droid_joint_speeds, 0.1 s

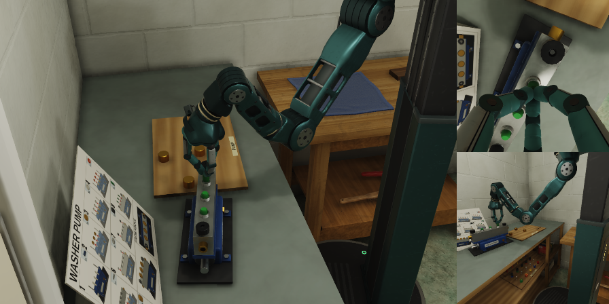R joints -39 35 108 -26 -108 -156, 469 258 182, 0 0 -100, -100 1 0, 0, tips 0 -8 154, 8 5 153, -7 4 154. Torso joints 652. Base. Camera 333 1253 934, 6 -82 -57, -100 -7 -2

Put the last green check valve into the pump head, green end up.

[0.00, -0.08, -0.06, 0.02, 0.12, 0.06, 1.00, 0.000, 0.010, -0.005, -0.012, -0.006, -0.003, 0.015, -0.010, -0.005, 0.000, 0.000, 0.000, 0.00]
